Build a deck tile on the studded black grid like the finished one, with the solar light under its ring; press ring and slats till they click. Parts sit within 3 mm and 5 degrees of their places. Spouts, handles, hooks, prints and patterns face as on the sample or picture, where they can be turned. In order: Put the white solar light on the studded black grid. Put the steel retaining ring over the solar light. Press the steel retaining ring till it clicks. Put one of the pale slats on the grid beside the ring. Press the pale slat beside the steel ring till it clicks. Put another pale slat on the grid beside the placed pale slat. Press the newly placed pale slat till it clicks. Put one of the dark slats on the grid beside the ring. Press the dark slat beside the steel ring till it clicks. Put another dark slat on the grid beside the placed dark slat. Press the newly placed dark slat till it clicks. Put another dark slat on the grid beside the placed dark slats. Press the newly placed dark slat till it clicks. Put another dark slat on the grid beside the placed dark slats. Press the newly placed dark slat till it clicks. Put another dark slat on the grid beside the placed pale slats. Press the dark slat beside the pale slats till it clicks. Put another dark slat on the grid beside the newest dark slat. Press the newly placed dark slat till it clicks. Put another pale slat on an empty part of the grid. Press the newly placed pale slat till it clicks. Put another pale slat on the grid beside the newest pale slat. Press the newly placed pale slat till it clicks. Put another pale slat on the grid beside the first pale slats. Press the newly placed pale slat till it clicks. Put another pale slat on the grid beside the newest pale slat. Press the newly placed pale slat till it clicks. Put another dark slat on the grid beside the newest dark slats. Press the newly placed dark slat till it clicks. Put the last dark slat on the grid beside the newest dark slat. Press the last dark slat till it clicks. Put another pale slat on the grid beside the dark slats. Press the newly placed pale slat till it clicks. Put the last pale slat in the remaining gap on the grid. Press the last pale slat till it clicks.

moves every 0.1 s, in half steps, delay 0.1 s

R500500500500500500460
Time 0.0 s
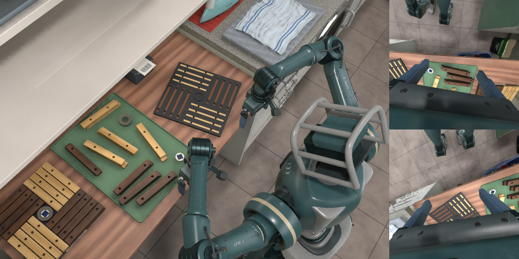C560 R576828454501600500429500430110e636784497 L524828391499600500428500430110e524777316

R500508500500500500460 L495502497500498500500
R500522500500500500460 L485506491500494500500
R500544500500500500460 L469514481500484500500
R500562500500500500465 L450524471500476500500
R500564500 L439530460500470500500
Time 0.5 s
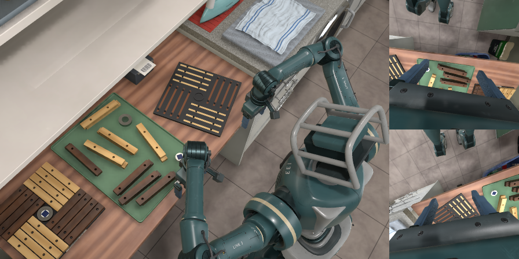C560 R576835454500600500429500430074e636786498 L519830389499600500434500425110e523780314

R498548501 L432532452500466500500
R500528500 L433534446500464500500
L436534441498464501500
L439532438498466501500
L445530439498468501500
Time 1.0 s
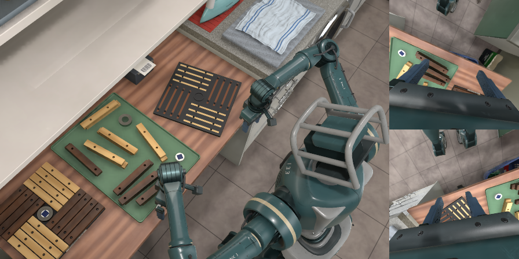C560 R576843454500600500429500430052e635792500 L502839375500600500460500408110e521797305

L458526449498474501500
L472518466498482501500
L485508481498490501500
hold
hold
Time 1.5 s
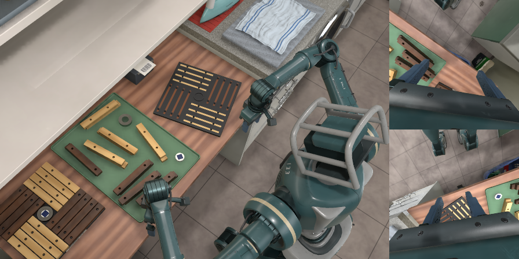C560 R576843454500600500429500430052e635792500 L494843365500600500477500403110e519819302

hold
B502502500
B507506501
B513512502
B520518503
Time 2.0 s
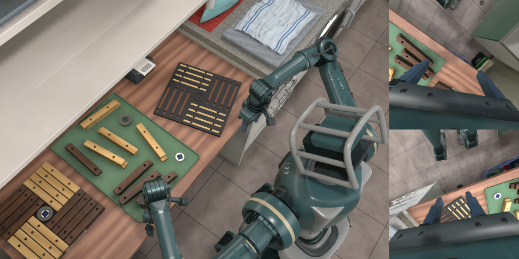C560 R574843454500600500429500430052e634792501 L492843365499600500477500403110e518819302

B526524504
B532529505
B536532506
B538534506
B540537507
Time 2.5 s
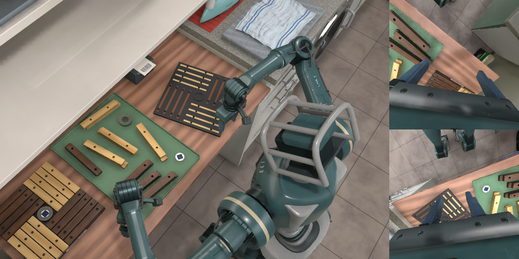C560 R551843454500600500430500429052e613792502 L471843364499600500479500402110e500819301

B541537507
L499502498 B540537507
B538535506
B535532505
R500500500 B531527505
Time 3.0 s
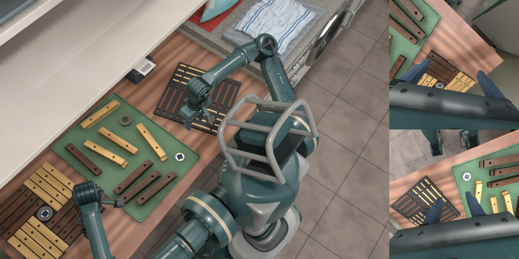C560 R521843454501600500432500427052e581792503 L443844362499600500481500402110e474820300

B527523504
B521518503
B514513502
B507507501
hold
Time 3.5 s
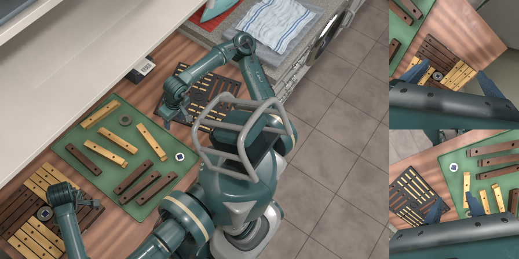C560 R505843454501600500433500426052e562792503 L428844361500600500482500402110e458820299

hold
hold
hold
hold
E490504
E465514
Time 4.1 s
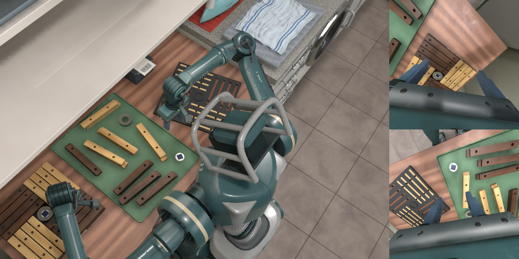C560 R505843454500600500433500426052e562792503 L429843361499600500482500402110e457820299

E434527
E412536
E411536
E432527
hold
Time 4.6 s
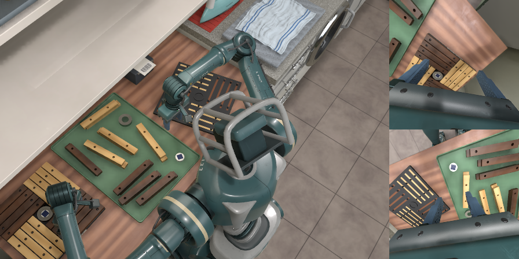C560 R505843454500600500433500426052e562792503 L428843361499600500482500402110e457820299

hold
hold
hold
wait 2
R500502500
R502512496500502500500
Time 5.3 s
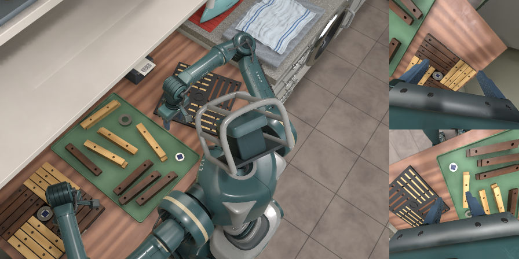C560 R505843454500600500433500426052e562792503 L428843361499600500482500402110e457820299

R506528492500504500500
R513552484500506500500
R519572476500510500500
R521586473500512500500
R521592473500512500500
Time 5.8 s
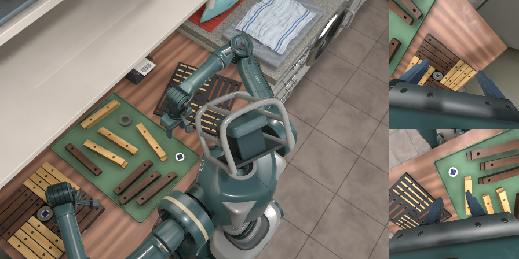C560 R508856450500600500428500430052e560796504 L428843361499600500482500402110e457820299

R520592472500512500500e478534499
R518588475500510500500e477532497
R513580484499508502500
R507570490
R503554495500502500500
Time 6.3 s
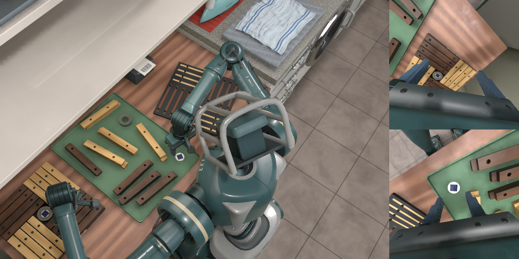C560 R513878444500600500422500437052e555805504 L428843361499600500482500402110e457820299

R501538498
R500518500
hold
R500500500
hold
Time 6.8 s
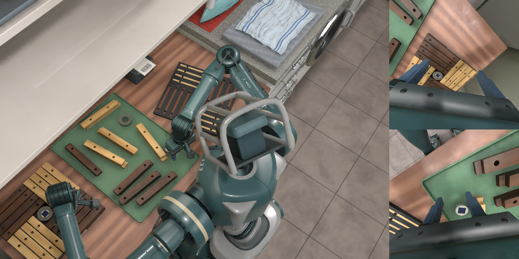C560 R513885444500600500422500437052e553810504 L428843361499600500482500402110e457820299

hold
hold
R499486502500502500500
R496472503500508500500
R492474507500520500500
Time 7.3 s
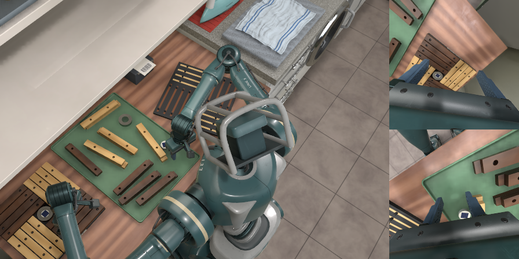C560 R513883444500600500421500438052e553810504 L428843361499600500482500402110e457820299

R490486510500530500500
R486494513500536500500
R486498513500538500500
R484500512500540500500
R485500510500540500500e500494500
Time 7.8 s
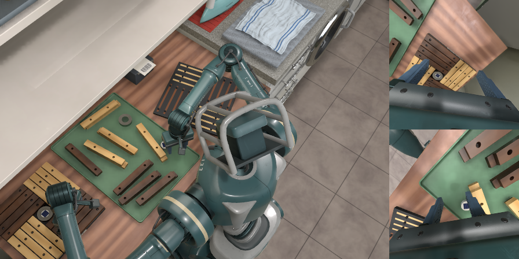C560 R510880447500600500407500464052e555808505 L428843361499600500482500402110e457820299

R487500511500538500500
R486500513499538502500
R486500513499540502500
R484500512500540500500
R484500512500538500500
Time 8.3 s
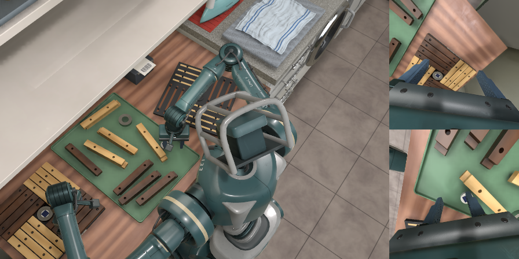C560 R506880450500600500400500499052e555808505 L428843361499600500482500402110e457820299

R484500512500538500500
R486500513500540500500
R487500511500540500500
R486500513500538500500
R486500513500538500500e496492495
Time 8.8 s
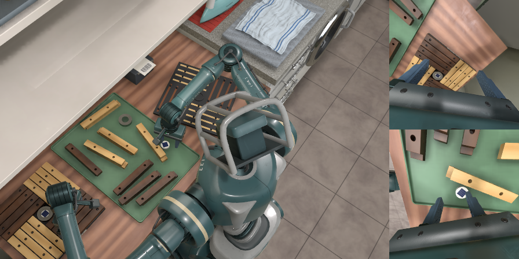C560 R502880453500600500406500535052e555808505 L428843361499600500482500402110e457820299

R486502513500538500500e496492495
R487502511500534500500e498498499
R491510509500526500500
R494516503500516500500
R497512501
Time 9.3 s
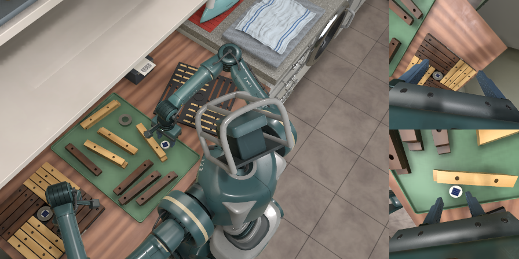C560 R499882456501600500420501560052e554808504 L428843361499600500482500402110e457820299

hold
hold
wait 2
R498516504
R497532505
R498538504
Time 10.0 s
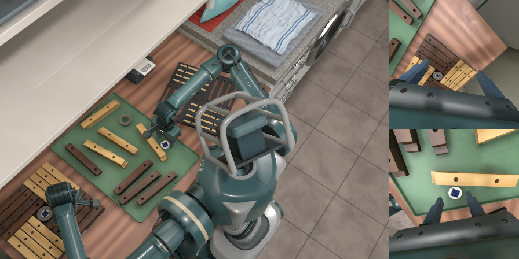C560 R499884456500600500421500561052e553809504 L428843361499600500482500402110e457820299

R499532502
R500522500
hold
R500502500
R500500500500500500460
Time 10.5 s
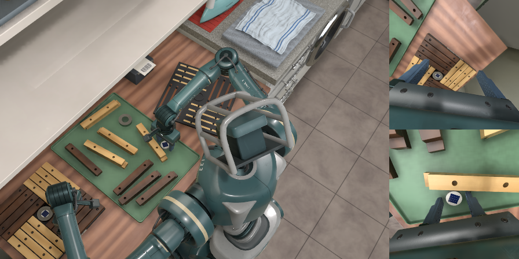C560 R498891457500600500421501561052e552813504 L428843361499600500482500402110e457820299

R500500500500500500460
R500500500500500500460
R500500500500500500460
hold
hold
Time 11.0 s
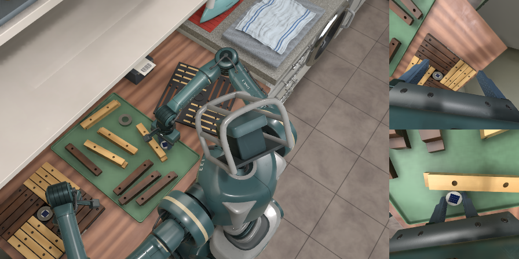C560 R498891457500600500421500561034e552813504 L428843361499600500482500402110e457820299

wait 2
R500486500
R501470503
R507450513500494500500
R516442529500488500500
R531454555500478500500
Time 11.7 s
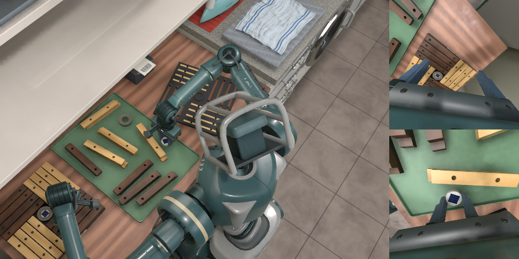C560 R499883459500600500419500559034e554810505 L428843361499600500482500402110e457820299

R546476579500468500500
R552492594500462500500
R553498596500460500500e590502523
R553500596501460498500e591498517
R553500596503460499500
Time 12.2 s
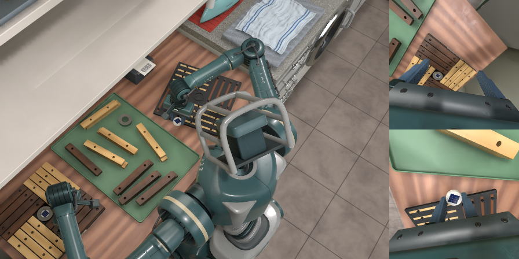C560 R511879480500600499405500532034e575808512 L428843361499600500482500402110e457820299

R553500596502460501500
R551500595500460500500
R554502595501460498500
R552504594501460498500
R546514584501464498500e550508495
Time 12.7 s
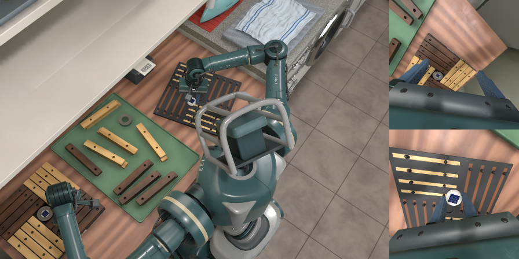C560 R525879506500600500400500497034e597811513 L428843361499600500482500402110e457820299

R537524567500470500500e534508496
R523530542502482501500
R509532516
R501520503
R498508499500498500500
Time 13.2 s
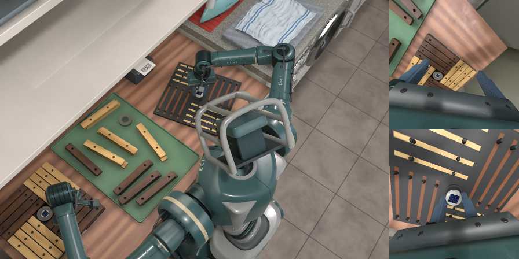C560 R532885518500600500402500479034e605813513 L428843361499600500482500402110e457820299

hold
hold
R499502497
R500508496
R500512496
R500510500
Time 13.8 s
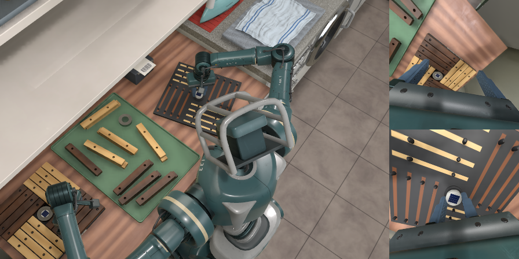C560 R532887517500600500402500478034e605814513 L428843361499600500482500402110e457820299

R500508500
R500508500
hold
hold
R500500500
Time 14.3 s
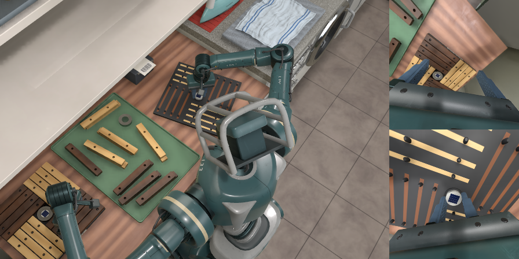C560 R532889517500600500402500478034e605815513 L428843361499600500482500402110e457820299

hold
R500500500500500500510
hold
hold
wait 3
R500484500
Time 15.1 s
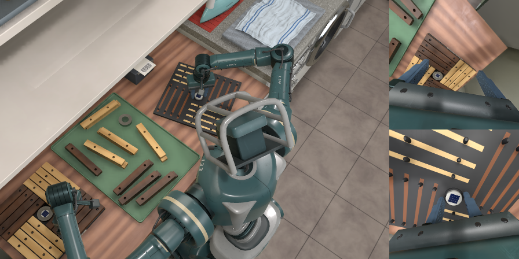C560 R532889517500600500402500478044e605815513 L428843361499600500482500402110e457820299

R493466496500502500528
R465458486500512500500
R432462470500526500500
R410476461500534500500e409478505
R400490458500538500500
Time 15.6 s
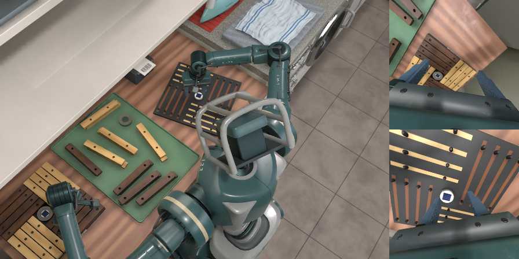C560 R525881514500600500401500487065e599812514 L429843361499600500482500402110e457820299

R397498456500540500500
R395500455500540500500
R395502455500538500500
R395500455499538502500
R395500455499540502500
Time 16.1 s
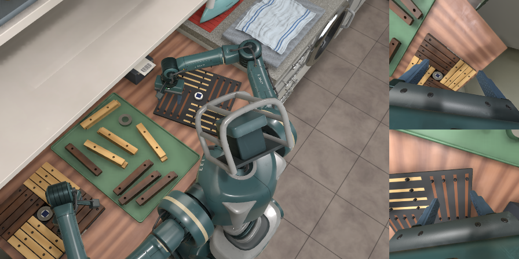C560 R498880503501600500403501522072e571810511 L428843361499600500482500402110e457820299

R397500456499540502500
R397500456500540500500
R397500456502538501500
R398502457502538501500
R410508461501534503500
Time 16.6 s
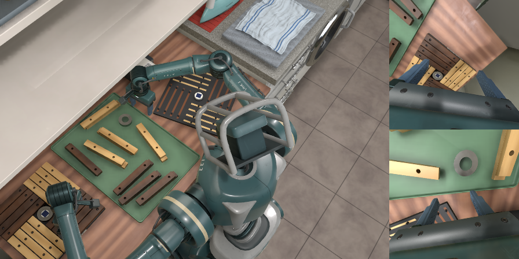C560 R470880491501600500417501556072e544813498 L428843361499600500482500402110e457820299

R437516473499524502500
R465522488501512503500
R488516498502504501500
hold
R500502500500500500500
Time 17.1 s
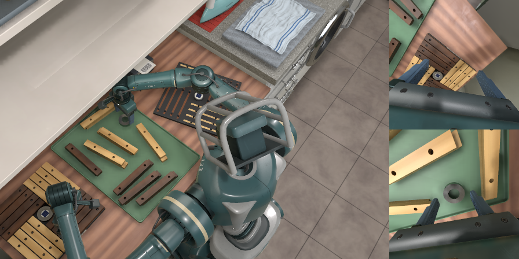C560 R456884484500600500429500570072e530818485 L428843361499600500482500402110e457820299

hold
R499502502
R501512503
R502524501
R502530501
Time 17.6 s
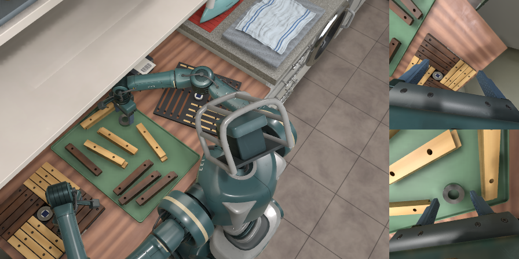C560 R456885484500600500429500570072e530818485 L428843361499600500482500402110e457820299

R500528500
R500518500
hold
hold
R500500500500500500460
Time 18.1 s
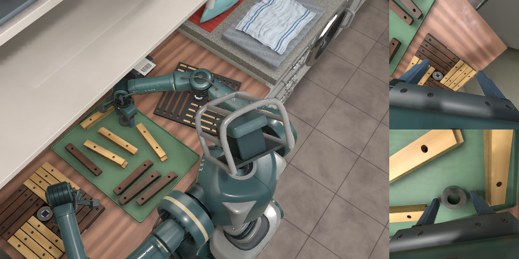C560 R456890484500600500429500570072e530821485 L428843361499600500482500402110e457820299

R500500500500500500460
R500500500500500500460
R500500500500500500460
R500500500500500500460
R500500500500500500490
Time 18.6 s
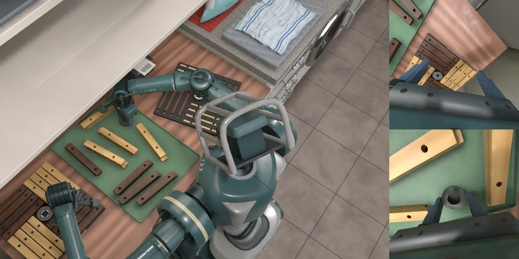C560 R456890484500600500429500570054e530821485 L428843361499600500482500402110e457820299

R500500500500500500490
R500500500500500500490
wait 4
R500486500
R504470502
R514450508
R530440512e534454534
R557452524500502500500e555456554
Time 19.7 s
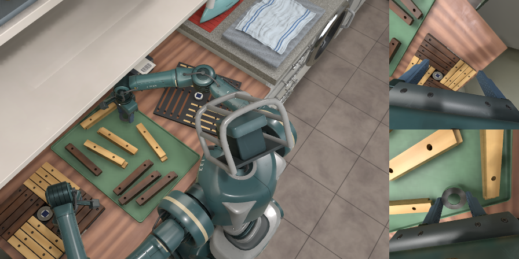C560 R458883485500600500429500570054e531818487 L428843361499600500482500402110e457820299

R585472536500504500500e580464570
R601490545498504499500e597476573
R605496545498504499500e597482564
R608502544498504499500
R607502546500504500500
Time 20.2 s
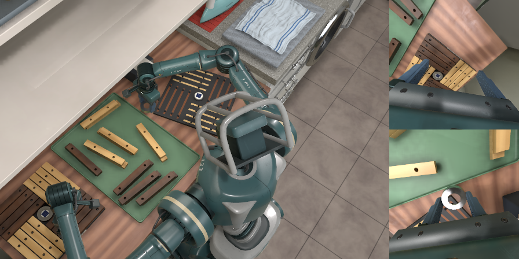C560 R481878495500600500431500572054e552809503 L428843361499600500482500402110e457820299

R607502546501504498500
R604500547501504498500
R607500546498504499500
R607502546498504499500
R605502545e602498505
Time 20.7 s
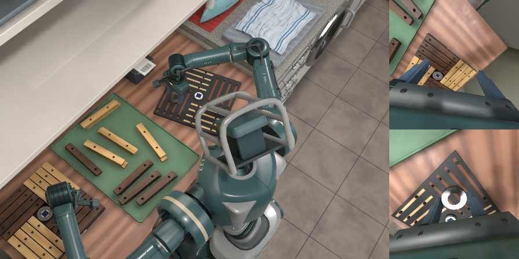C560 R509878507499600500433500575054e580808513 L428843361499600500482500402110e457820299

R600504542501504498500
R585516536
R568532530
R541538517500502500500
R514534508500502500500
